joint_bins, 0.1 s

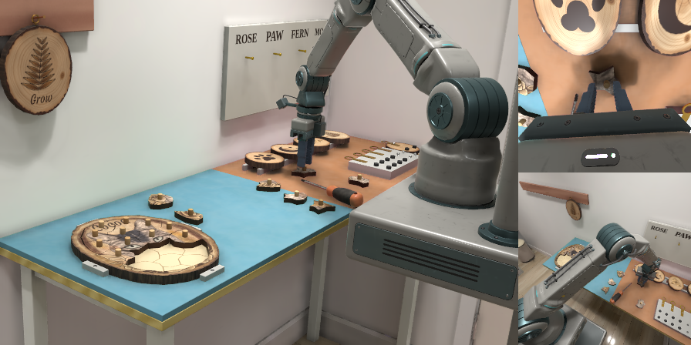R joints 33 56 -1 83 2 42 -38, 559 -327 820, 0 1 -100, 6 -100 -1, 28. Torso joints 544. Base. Camera -277 1208 1331, 51 -80 -30, -83 -55 6

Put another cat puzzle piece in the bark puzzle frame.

128 130 128 127 128 127 128 66 128 128 128 128
